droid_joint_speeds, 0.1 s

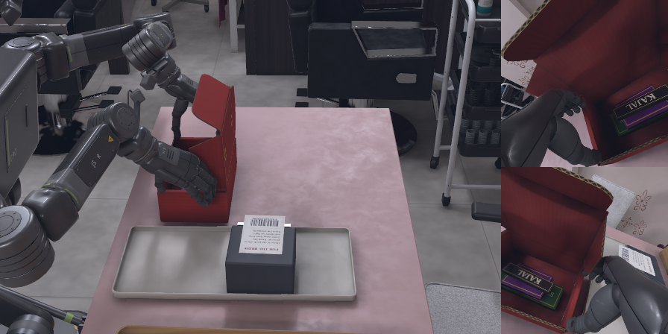R joints 102 51 -80 126 66 -76 86, 470 -112 87, 0 31 -95, 100 -5 -2, 78, tips 15 0 124, 22 91 125, 4 94 125, -12 94 122, -27 94 107. L joints 98 37 -72 122 61 -102 81, 468 106 89, -1 0 -100, -100 -6 1, 78, tips 14 -1 125, 21 -95 125, 4 -93 125, -12 -94 122, -28 -95 107. Torso joints 184. Base. Camera 710 -1306 908, -7 84 -54, 100 7 -3

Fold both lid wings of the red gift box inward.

[-0.01, -0.01, -0.01, 0.00, -0.02, 0.01, 0.01, 0.18, 0.000, 0.000, 0.000, -0.009, 0.011, -0.001, 0.000, 0.000, 0.000, 0.000, 0.000, 0.000, 0.000, 0.000, 0.000, -0.04, 0.47, 0.31, 0.15, 0.24, 0.29, -0.34, 0.15, 0.000, 0.000, 0.000, -0.004, -0.009, 0.000, 0.000, 0.000, 0.000, 0.000, 0.000, 0.000, 0.000, 0.000, 0.000, 0.001, 0.000, 0.000, 0.00]
